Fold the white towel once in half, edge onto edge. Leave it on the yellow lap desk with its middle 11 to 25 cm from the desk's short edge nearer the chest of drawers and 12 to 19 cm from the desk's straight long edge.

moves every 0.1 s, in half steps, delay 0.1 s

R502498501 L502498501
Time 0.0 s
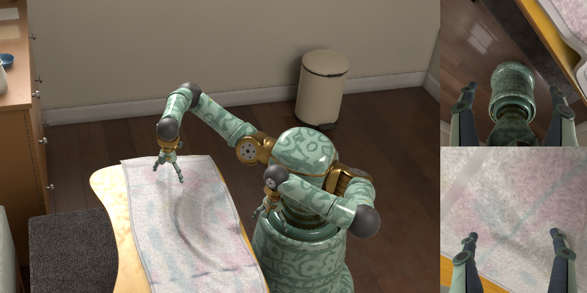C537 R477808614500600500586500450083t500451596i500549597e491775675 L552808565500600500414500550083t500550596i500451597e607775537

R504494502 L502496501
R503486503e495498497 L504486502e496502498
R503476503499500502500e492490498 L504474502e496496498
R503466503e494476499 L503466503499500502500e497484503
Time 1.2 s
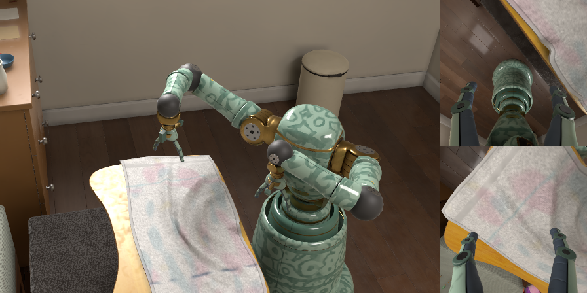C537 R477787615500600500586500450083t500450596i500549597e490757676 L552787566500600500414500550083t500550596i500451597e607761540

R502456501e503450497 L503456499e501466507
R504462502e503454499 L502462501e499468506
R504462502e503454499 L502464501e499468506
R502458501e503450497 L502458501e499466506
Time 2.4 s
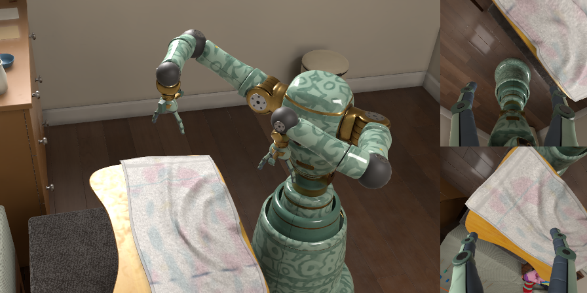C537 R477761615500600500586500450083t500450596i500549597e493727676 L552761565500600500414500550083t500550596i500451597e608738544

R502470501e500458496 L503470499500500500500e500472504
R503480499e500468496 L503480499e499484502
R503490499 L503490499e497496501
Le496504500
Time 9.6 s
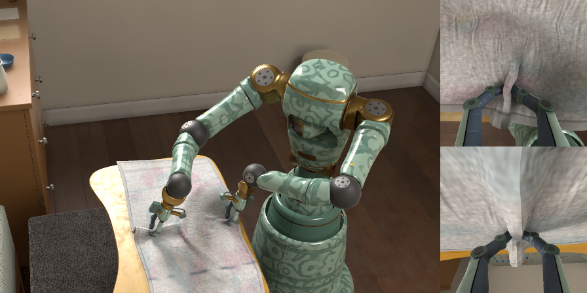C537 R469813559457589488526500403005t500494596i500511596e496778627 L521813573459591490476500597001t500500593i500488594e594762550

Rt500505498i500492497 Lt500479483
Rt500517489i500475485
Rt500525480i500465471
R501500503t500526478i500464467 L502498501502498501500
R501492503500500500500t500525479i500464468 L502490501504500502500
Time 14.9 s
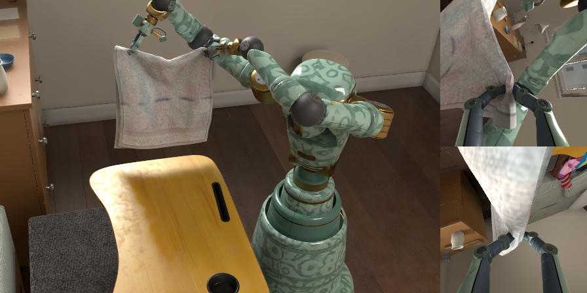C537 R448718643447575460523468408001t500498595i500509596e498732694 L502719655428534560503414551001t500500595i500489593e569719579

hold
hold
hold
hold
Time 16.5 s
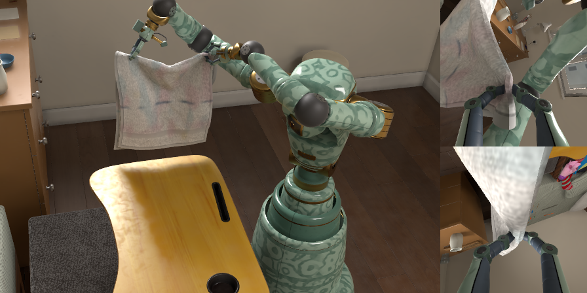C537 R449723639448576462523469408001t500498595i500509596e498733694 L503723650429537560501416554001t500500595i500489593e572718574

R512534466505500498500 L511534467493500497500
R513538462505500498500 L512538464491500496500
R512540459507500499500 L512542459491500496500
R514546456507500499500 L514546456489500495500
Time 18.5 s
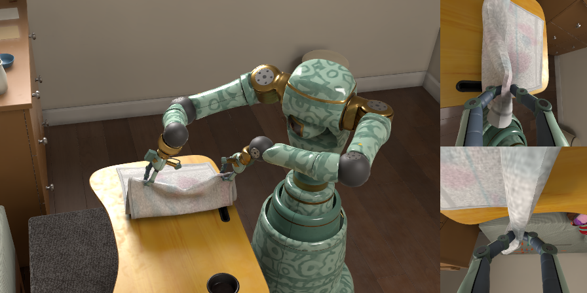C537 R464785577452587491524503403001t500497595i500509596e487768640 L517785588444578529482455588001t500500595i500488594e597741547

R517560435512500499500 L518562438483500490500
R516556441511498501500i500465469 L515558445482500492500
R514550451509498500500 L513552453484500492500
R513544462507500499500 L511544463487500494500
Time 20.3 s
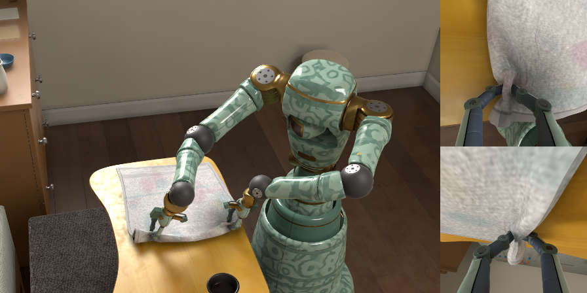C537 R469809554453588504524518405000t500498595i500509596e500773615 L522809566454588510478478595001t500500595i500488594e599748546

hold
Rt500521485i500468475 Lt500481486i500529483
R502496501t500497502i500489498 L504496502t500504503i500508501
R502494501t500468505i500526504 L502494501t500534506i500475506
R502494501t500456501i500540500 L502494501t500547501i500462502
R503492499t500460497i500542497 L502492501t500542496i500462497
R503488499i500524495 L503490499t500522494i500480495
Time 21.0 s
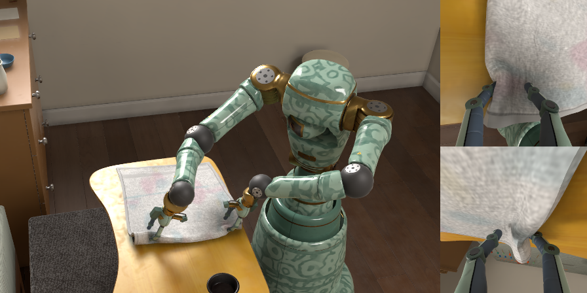C537 R469809554453588504524518405044t500471601i500526601e500773615 L522809566454588510478478595047t500528601i500470601e599748546

R503480497t500492498i500509498 L503482497t500507497i500493497
R503470497t500499500 L503472497t500501500
R505458498i500499500 L504458495
R504444502 L508446497
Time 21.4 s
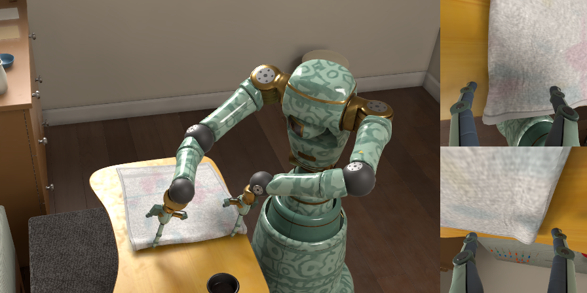C537 R469805553452588504524518405083t500450596i500551597e500771614 L522805565454588510478478595083t500550596i500451597e600746546

R502430510e487466500 L514432502
R501420521 L521420507
R502416534i500501500 L530416516
R501420545 L536420523
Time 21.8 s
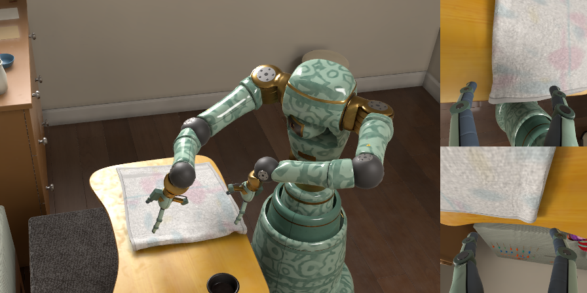C537 R469790555452588504524517405083t500451597i500549597e497765615 L525791565454588510478478595083t500550596i500451597e604738545

R501428549 L538430528
R501442551e473470534 L535442529e527462504
R500458542e475466535 L528458524
R499474530e482470525 L520474518
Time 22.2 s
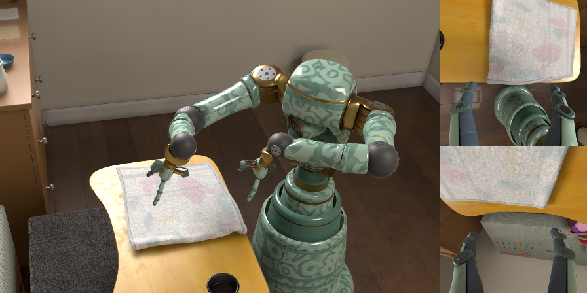C537 R469775565452588504525518405083t500451597i500550597e491760622 L533775571454588510478478595083t500550596i500451597e611728545

R501488516501500498500 L513486510
R502494505
hold
hold
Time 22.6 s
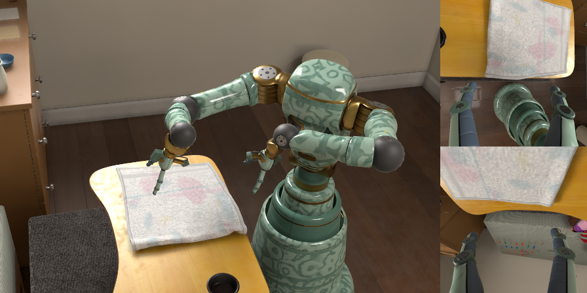C537 R469772569453588504525518405083t500451597i500550597e488756626 L535772573454588510478478595083t500550596i500451597e613726546

hold
hold
hold
hold
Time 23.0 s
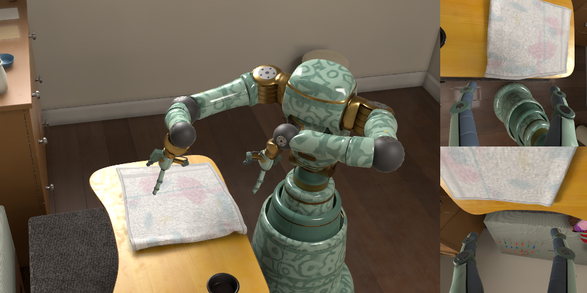C537 R469772568453588504525518405083t500451597i500550597e488756626 L535772573454588510478478595083t500550596i500451597e613726546

hold
hold
hold
hold
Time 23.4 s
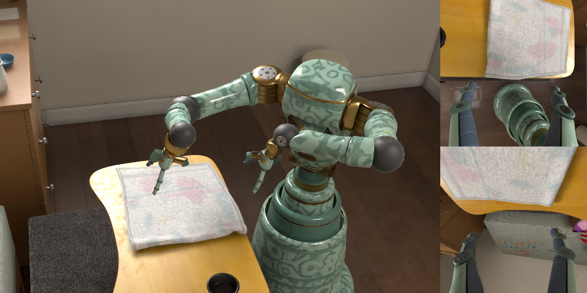C537 R469772568453588504525518405083t500451597i500550597e488756626 L535772573454588510478478595083t500550596i500451597e613726546

done
